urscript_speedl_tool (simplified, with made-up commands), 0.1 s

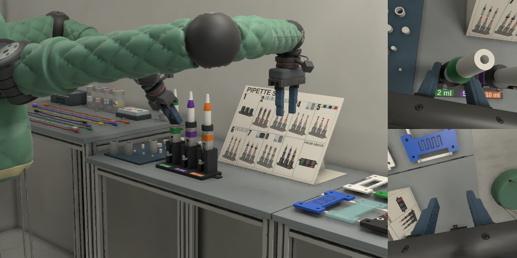R 259 318 1777, 0 100 0, -71 0 -70, 46. L -66 421 2185, 46 82 35, 60 0 -80, 37. Camera 591, 0 20 98, 100 0 0

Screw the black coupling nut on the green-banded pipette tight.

right: speedl(in_tool([-0.004, -0.002, 0.000, 0.00, 0.00, 0.00]), a=5)
right: rq_move(149)
left: speedl(in_tool([-0.007, -0.005, 0.000, -0.99, 0.03, 1.47]), a=5)
left: rq_move(183)
